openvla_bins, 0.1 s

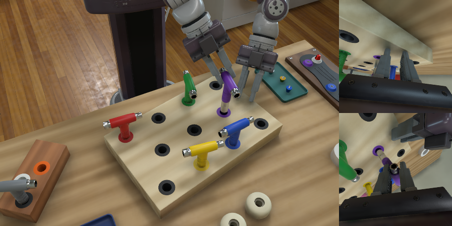R 133 -91 779, 52 77 38, 85 -49 -18, 21. L 202 -48 859, -24 94 23, 91 30 -27, 24. Camera 690, -1 -65 -76

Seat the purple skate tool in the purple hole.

128 129 129 128 128 127 1 128 128 128 128 128 128 65
